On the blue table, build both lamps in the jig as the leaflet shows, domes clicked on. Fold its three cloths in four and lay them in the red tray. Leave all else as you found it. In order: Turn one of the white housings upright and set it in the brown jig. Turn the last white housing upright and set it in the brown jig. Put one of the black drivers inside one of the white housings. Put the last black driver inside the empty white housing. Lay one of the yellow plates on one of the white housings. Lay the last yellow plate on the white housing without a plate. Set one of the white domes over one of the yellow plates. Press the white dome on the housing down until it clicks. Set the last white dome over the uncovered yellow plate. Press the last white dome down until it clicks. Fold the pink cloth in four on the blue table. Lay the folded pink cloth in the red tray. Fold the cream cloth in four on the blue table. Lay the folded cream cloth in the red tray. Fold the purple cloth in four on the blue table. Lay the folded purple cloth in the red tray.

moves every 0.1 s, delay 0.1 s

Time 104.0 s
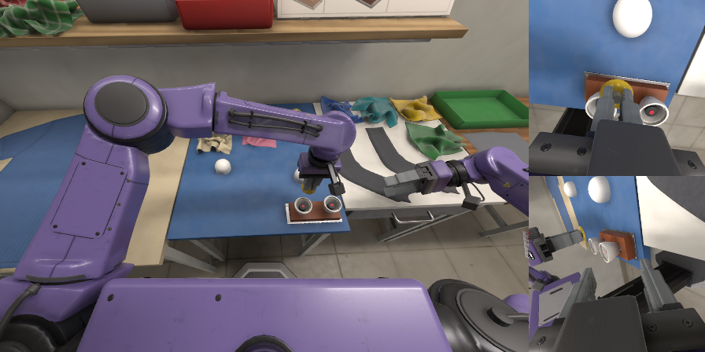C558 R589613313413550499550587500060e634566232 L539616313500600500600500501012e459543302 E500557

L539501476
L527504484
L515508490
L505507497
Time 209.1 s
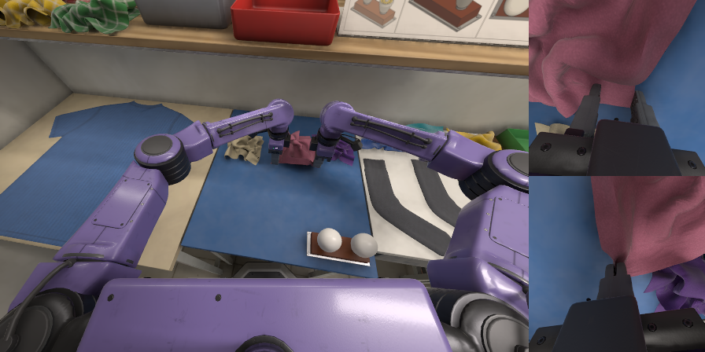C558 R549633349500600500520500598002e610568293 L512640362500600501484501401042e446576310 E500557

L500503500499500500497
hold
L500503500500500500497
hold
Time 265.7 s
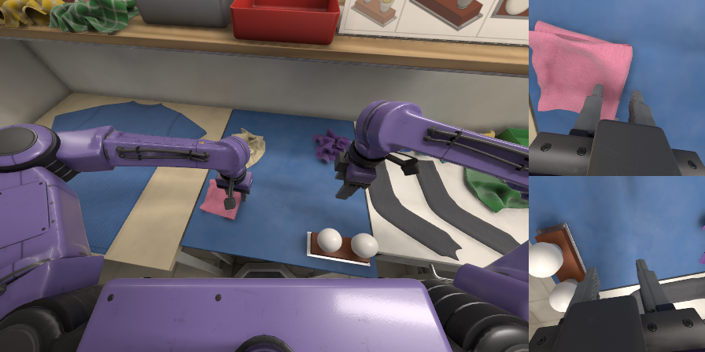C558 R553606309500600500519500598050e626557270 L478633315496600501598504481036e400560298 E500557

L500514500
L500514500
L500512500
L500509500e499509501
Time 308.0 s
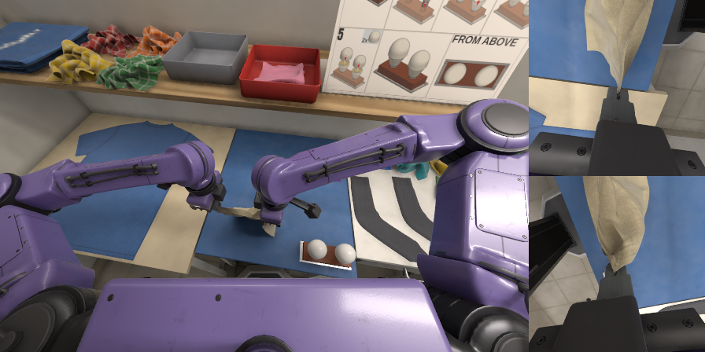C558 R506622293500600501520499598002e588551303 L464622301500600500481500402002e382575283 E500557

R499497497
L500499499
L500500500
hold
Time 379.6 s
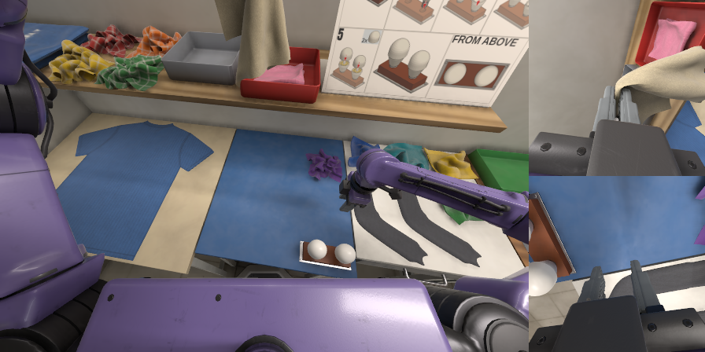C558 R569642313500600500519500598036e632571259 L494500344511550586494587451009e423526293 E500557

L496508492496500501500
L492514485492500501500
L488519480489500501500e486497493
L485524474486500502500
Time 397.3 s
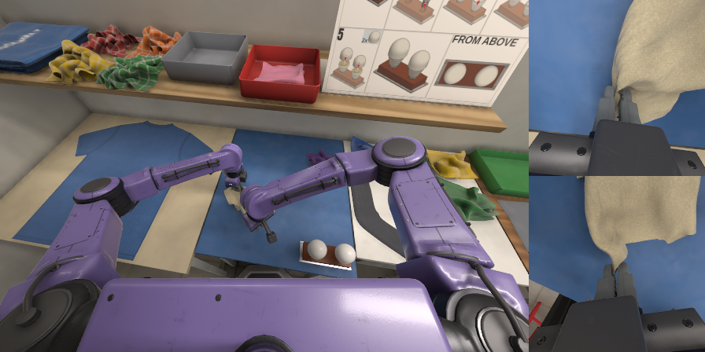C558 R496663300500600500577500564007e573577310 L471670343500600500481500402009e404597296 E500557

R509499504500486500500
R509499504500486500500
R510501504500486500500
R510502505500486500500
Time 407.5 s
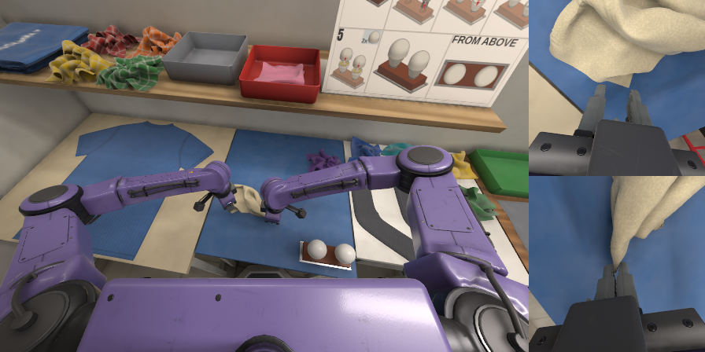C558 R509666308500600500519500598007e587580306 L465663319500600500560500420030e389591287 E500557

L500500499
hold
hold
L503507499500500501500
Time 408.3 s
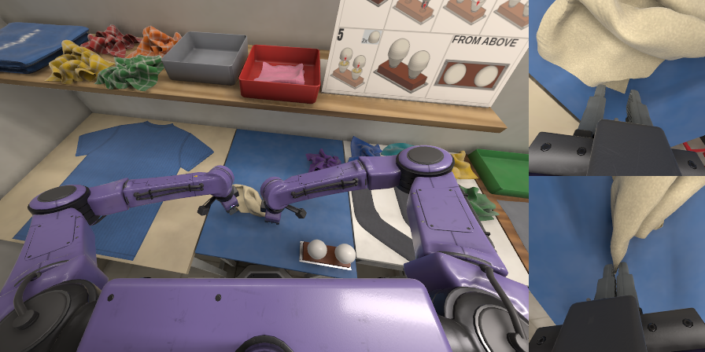C558 R509666307500600500519500598007e587580306 L466668318499600501560501420030e390592287 E500557

L500512499500500500500e503507499
L500509499
L500507500
L500505501
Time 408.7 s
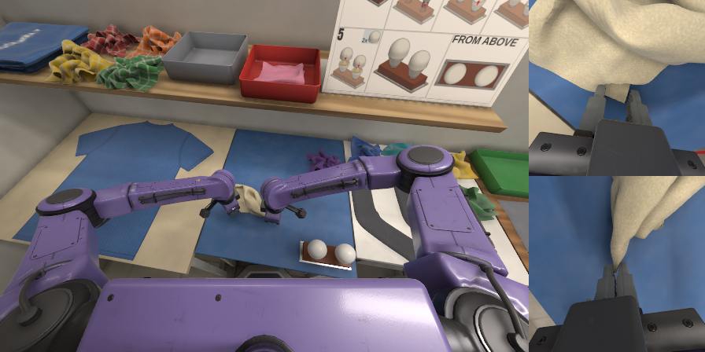C558 R509666308500600500519500598007e587580306 L466672318499600501560501420030e392596287 E500557

L500504500500500500496
L499504501
L499504501500500500494
L498504502
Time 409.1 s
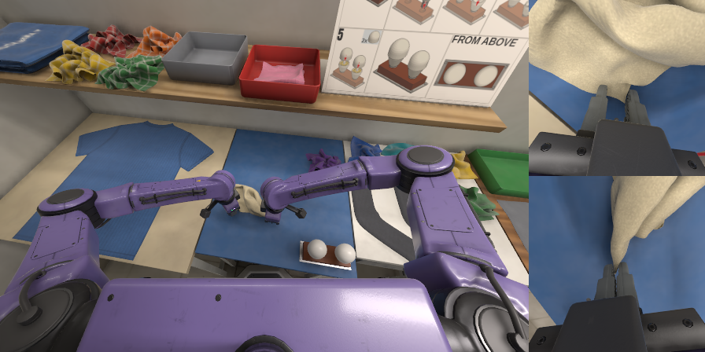C558 R509666308500600500519500598007e587580306 L466673319499600502560502420021e392596287 E500557

L498504501499500500496
L498504502
L498504502
hold
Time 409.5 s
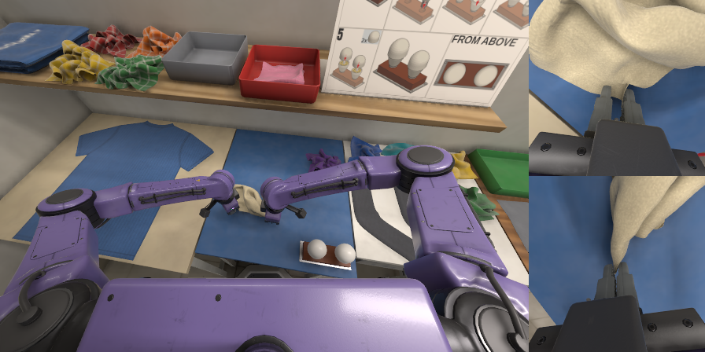C558 R509666308500600500519500598007e587580306 L466673319499600502560502420017e391596287 E500557

hold
hold
L498504502500499501496
L497504503
L497504503499500500497
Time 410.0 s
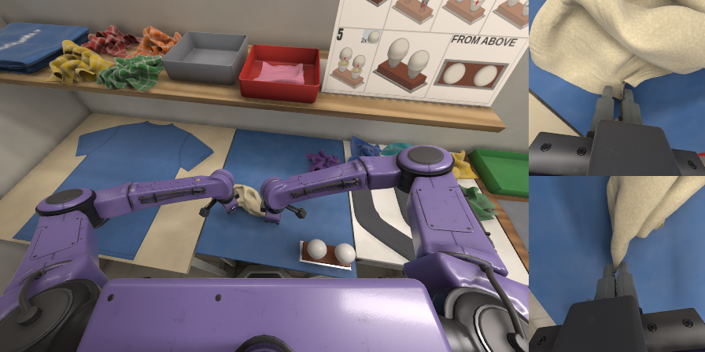C558 R509666308500600500519500598007e587580306 L465673320499600502560502420013e391596287 E500557

L496504504499500500500
L496504504499500500497
L496504504
L497504503500500501497
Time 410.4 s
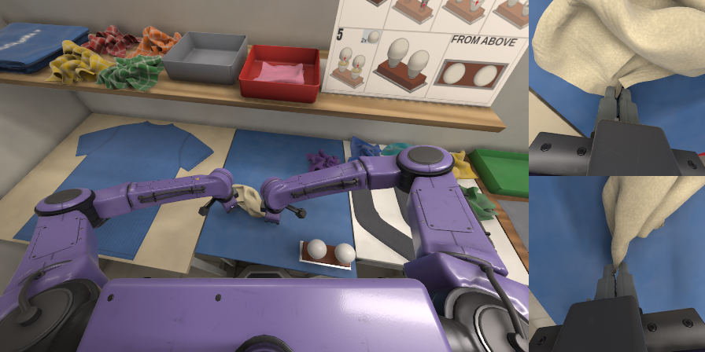C558 R509666308500600500519500598007e587580306 L465673321500600501560501420008e391595287 E500557

hold
L498504501500499501497
hold
hold
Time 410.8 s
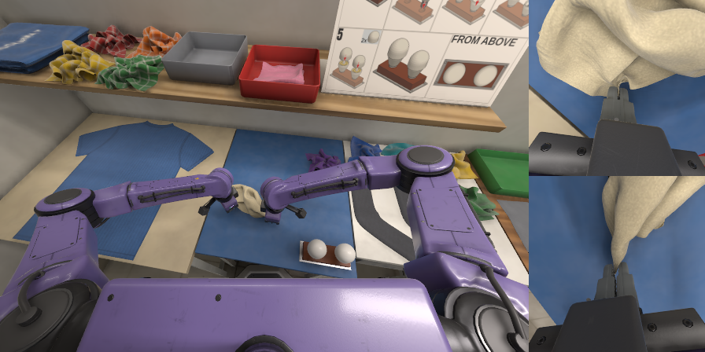C558 R509666308500600500519500598007e587580306 L464672321499600502560502420002e391595287 E500557

L498504501499500500506
hold
hold
hold
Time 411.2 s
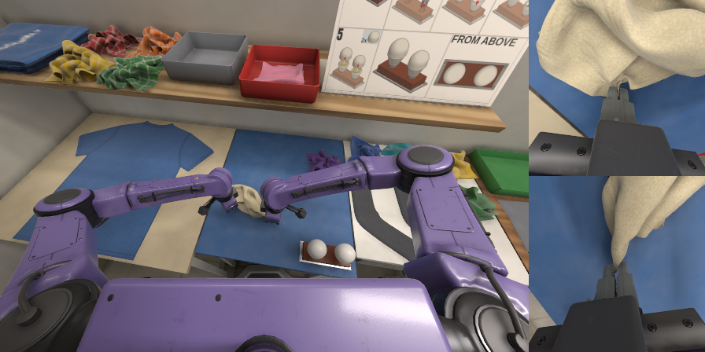C558 R509666308500600500519500598007e587580306 L464672321500600501560501420002e391595287 E500557

hold
R500497501 L498500501500501501500
R500493501 L498496501499503501500
R501488501e503495499 L499490501499506500500
R501483500e504493499 L500484500499509500500
R502479498 L500480498499512499500
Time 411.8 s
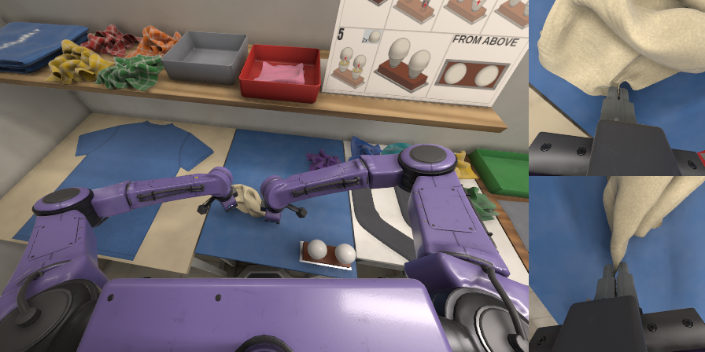C558 R509663307500600500519500598007e588578305 L464671321499600500556501417002e391593287 E500557

R503476497 L498480498499513500500
R502474496 L497481498499514500500e494494497
R502474497 L496482498500514500500
R502474497 L496483497500514500500
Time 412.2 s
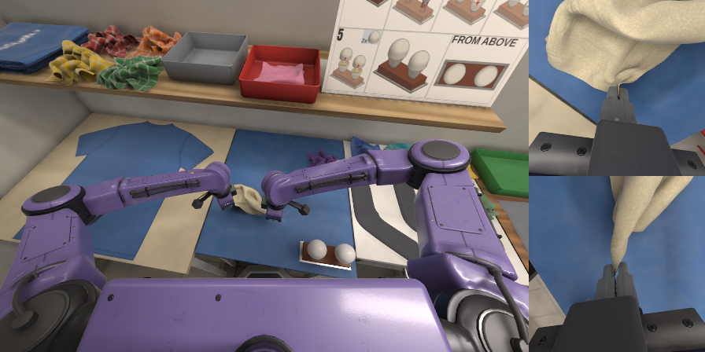C558 R510655307500600500519500598007e590573305 L463664320500600500542500409002e389591286 E500557

R502474496e504484498 L496483497500514500500
R501474495e503486498 L496483497500514500500
R501474495e502485498 L497483497500514500500
R501474495e504485497 L496481497500514500500
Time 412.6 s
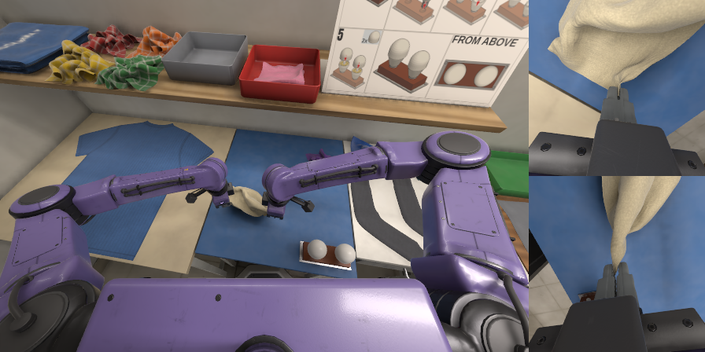C558 R510646306500600500519500598007e591568305 L462658319500600500528500404002e387589285 E500557

R501474495e503484497 L497479496500514500500
R501475494e502486497 L497476494500514500500
R501474495e502484497 L497471493500514500500
R501474495e502483496 L496469492499514500500
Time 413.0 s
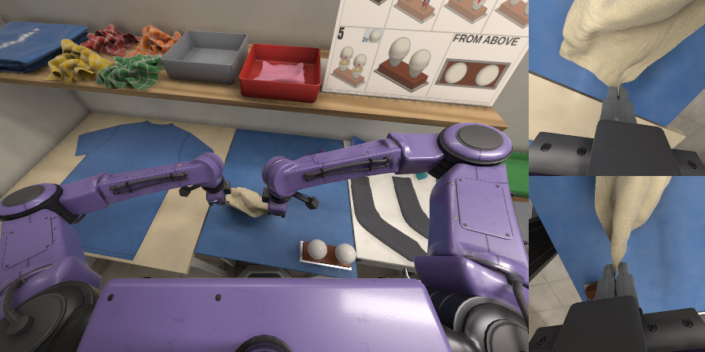C558 R511636303500600500519500598007e593561303 L461650318500600500509500400002e384584284 E500557

R500474494e502483496 L497466491499515500500
R500474494e501484496 L496465491499514501500
R499474493e501483496 L497464491500513501500
R500475493e499485496 L497464491500511500500
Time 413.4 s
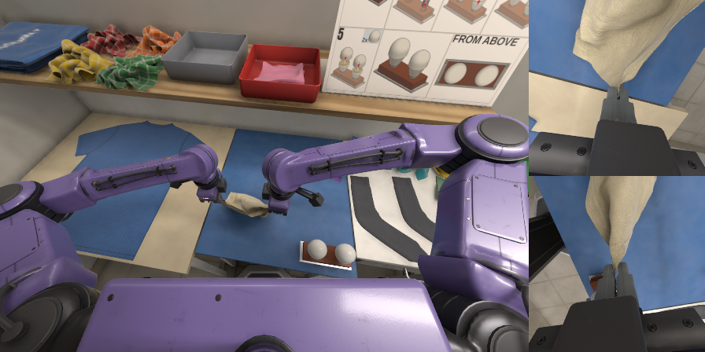C558 R511627301500600500519500598007e593556302 L460638315500600500492500400002e382579282 E500557

R499475493e500483495 L497463490500509500500
R499475493e500485495 L497462489500506500500
R499475493e500485495 L497462489
R500474492e500484494 L497462489
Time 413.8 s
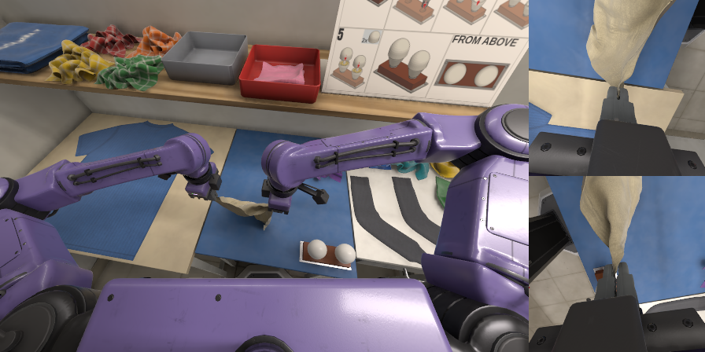C558 R510618299500600500519500598007e594550300 L459624311500600500482500402002e380573280 E500557

R500475493e500484494 L498461490
R499477493e500485494 L498464490499500500500
R499480494e499488495 L498468491
R499484495e499491496 L498475493
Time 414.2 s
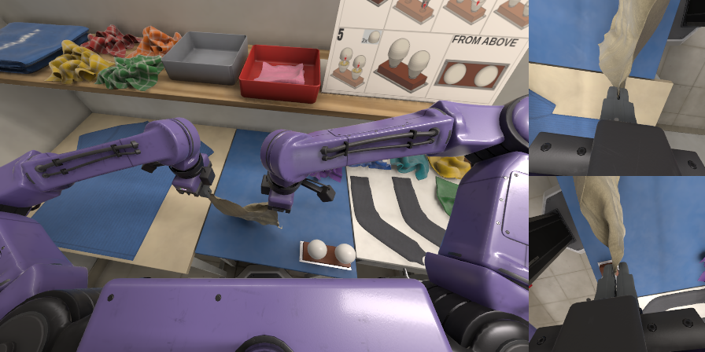C558 R510610297500600500519500598007e594546299 L458613308500600500481500402002e379568279 E500557

R500488497e500494497 L499482495
R500493498 L500490498
hold
hold
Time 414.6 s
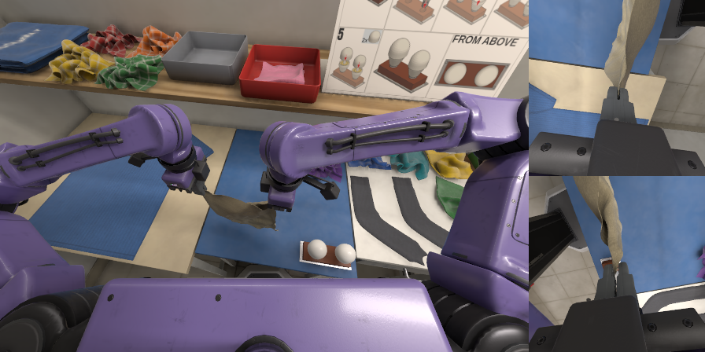C558 R510605295500600500519500598007e594543297 L457605306500600500481500402002e379564279 E500557

hold
hold
hold
hold
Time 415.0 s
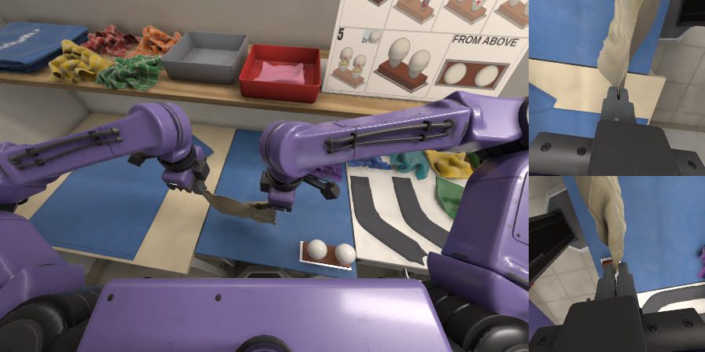C558 R510605295500600500519500598007e594543297 L457605306500600500481500402002e379564279 E500557

hold
hold
hold
hold
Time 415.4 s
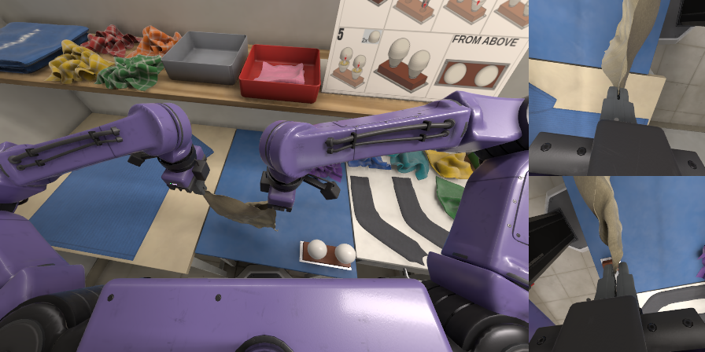C558 R510605295500600500519500598007e594543297 L457605306500600500481500402002e379564279 E500557

hold
hold
hold
hold
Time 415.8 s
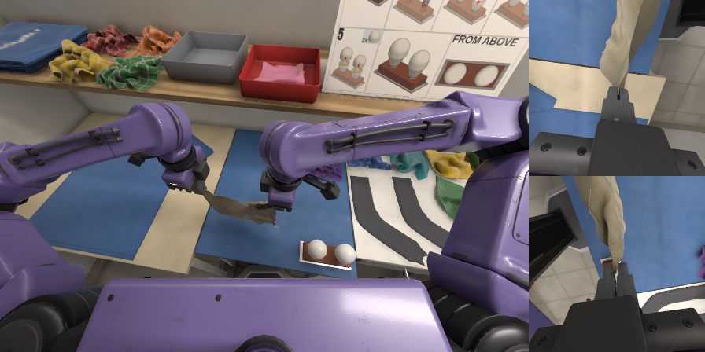C558 R510605295500600500519500598007e594543297 L457605306500600500481500402002e379564279 E500557

hold
hold
hold
hold
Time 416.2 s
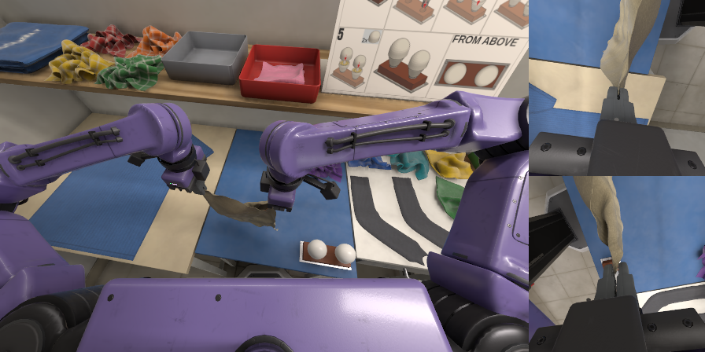C558 R510605295500600500519500598007e594543297 L457605306500600500481500402002e379564279 E500557

hold
hold
hold
hold
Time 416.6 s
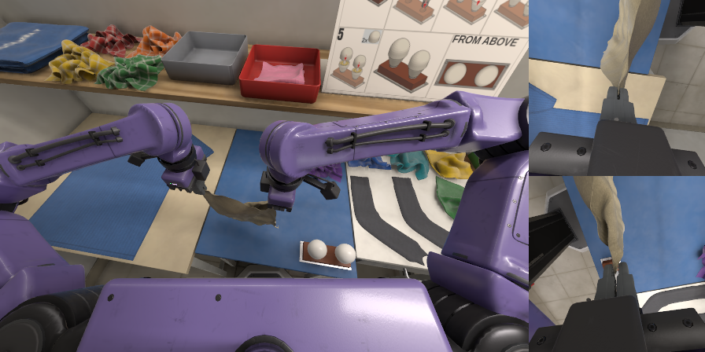C558 R510605295500600500519500598007e594543297 L457605306500600500481500402002e379564279 E500557

hold
hold
hold
hold
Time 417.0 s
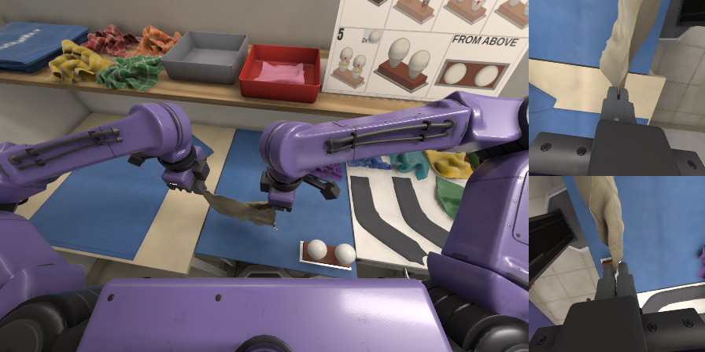C558 R510605295500600500519500598007e594543297 L457605306500600500481500402002e379564279 E500557

hold
hold
hold
hold
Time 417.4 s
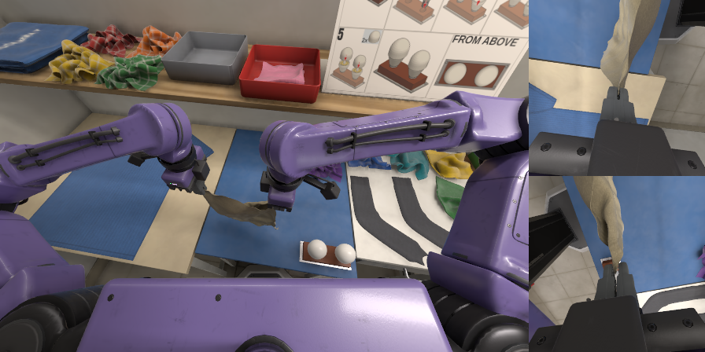C558 R510605295500600500519500598007e594543297 L457605306500600500481500402002e379564279 E500557

hold
R503504498 L497504499
R506507497 L494507499
R508510496 L491510498
R507510496 L492510499
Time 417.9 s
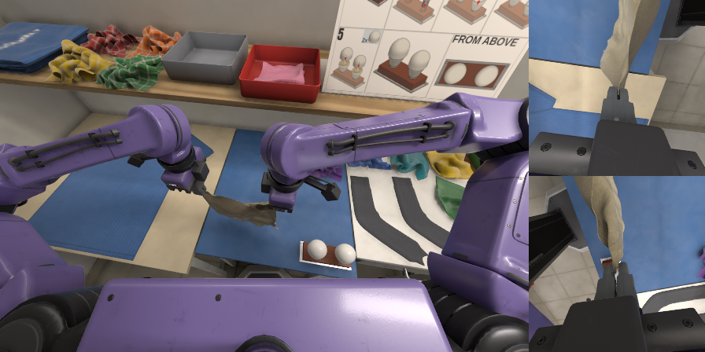C558 R511607295500600500519500598007e595544297 L456607306500600500481500402002e378565277 E500557

R505507496 L494507499
hold
hold
R500500500
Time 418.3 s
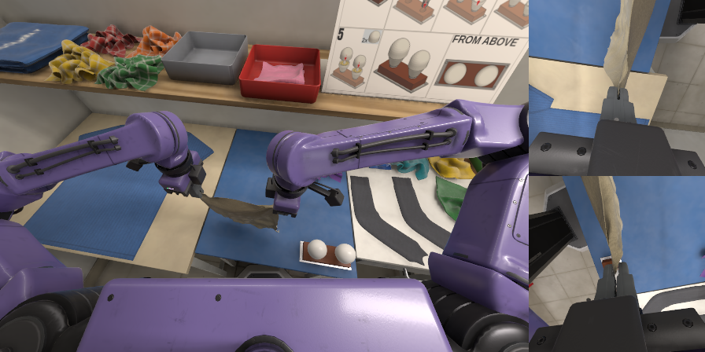C558 R513609294500600500519500598007e596545297 L454609305500600500481500402002e377566275 E500557

hold
hold
hold
hold
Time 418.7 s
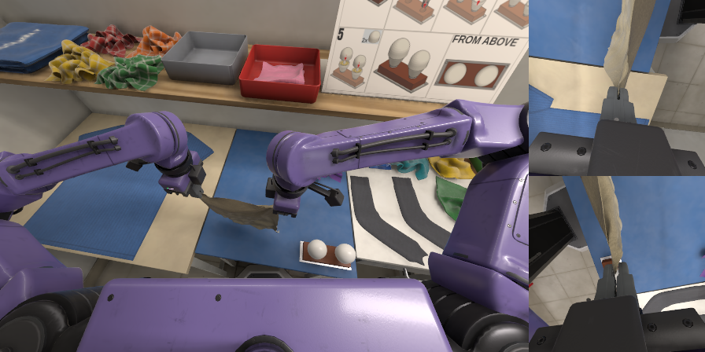C558 R513609294500600500519500598007e596545297 L454609305500600500481500402002e377566275 E500557

hold
hold
R501504501 L500504501
R503509502 L500509503
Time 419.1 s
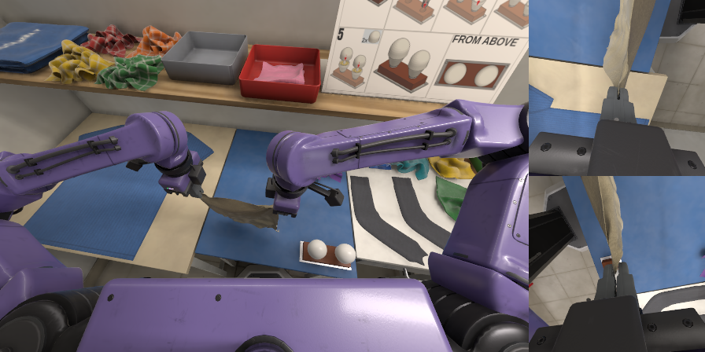C558 R513609294500600500519500598007e596545297 L454609305500600500481500402002e377566275 E500557

R505515505 L501515506
R506519509e505515503 L503519510
R507522516e506518503 L505522516
R507523522e505522504 L506524522
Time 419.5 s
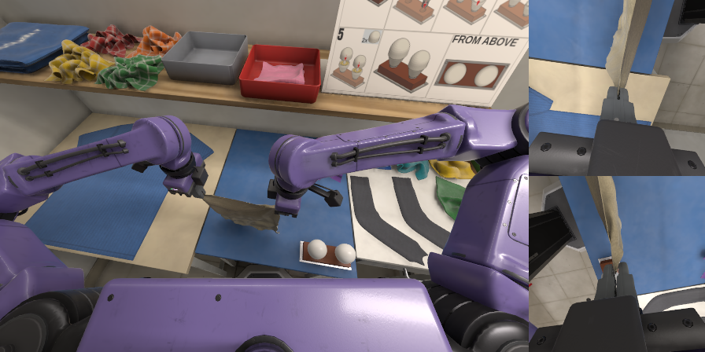C558 R514614296500600500519500598007e598549298 L455614308500600499481499402002e378569277 E500557

R508524526 L507524526
R507525526e503514502 L507524527e510516514
R507526525e504519502 L506525526
R506527524e502520503 L505527524
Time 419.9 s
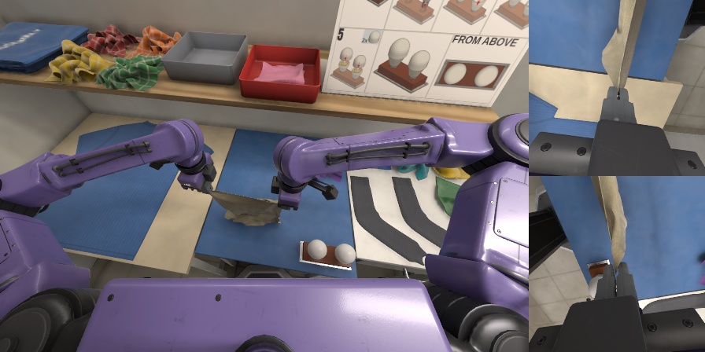C558 R517623305500600499519501598007e599555298 L457623316500600499481499402002e382574282 E500557

R505527524e503523503 L505528524
R505528524e501520503 L505528524
R505528524e499519503 L505528524
R505528523e498517503 L504527523
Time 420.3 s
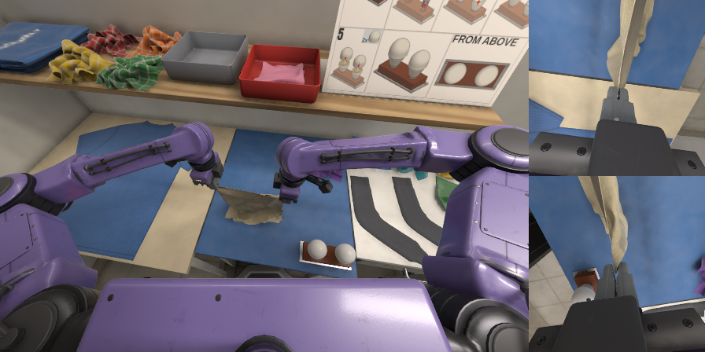C558 R518631312500600500519500598007e600561300 L459631324500600499481499402002e385578285 E500557

R505528523e497517503 L504528523
R505528523e499518502 L504528523
R505528524e497518503 L505528524
R505528524e496518503 L505528524e508509506
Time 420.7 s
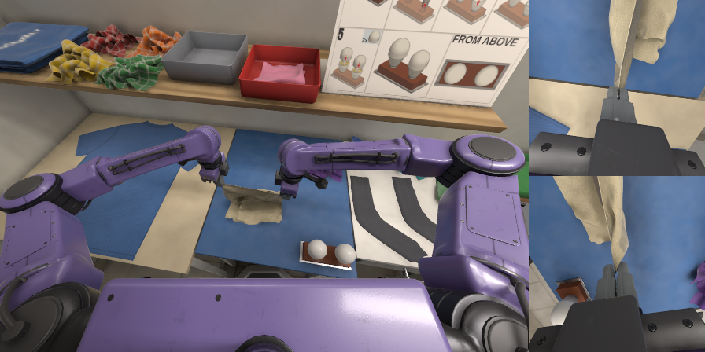C558 R520641320500600499519501598007e599568301 L460641332500600499481499402002e389583289 E500557

R505527524e495516503 L505527524e515513509
R505527524e495516503 L505527524e516515509
R505525525e493515503 L505525525
R505524527e492516503 L505524527
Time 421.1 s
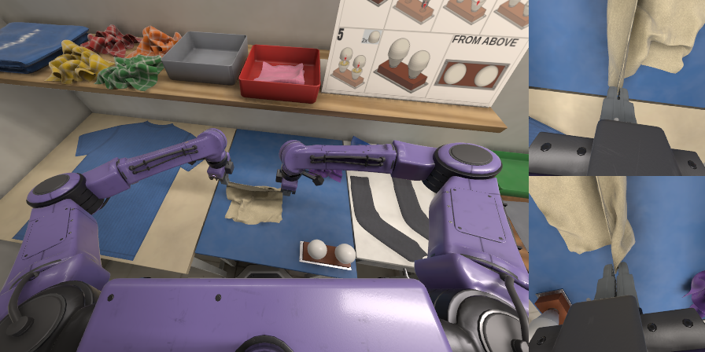C558 R522652330500600499519501598007e597575302 L462653342500600499481499402002e396590293 E500557

R506523527 L505523528
R506523528 L506523528
R506522529 L506522529
R506520529 L506520529e525512510
